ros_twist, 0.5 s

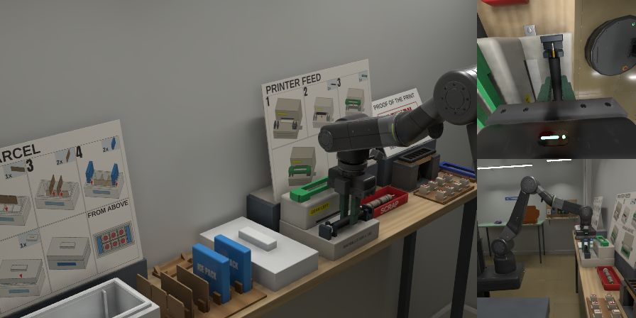R 587 -164 74, 0 0 -100, -99 12 0, 19. Camera -147 1123 780, 60 -71 -35, -77 -64 -1

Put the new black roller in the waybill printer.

twist: {linear: {x: 0.000, y: 0.000, z: -0.002}, angular: {x: 0.00, y: 0.00, z: 0.00}}
gripper: {position: 0.049}
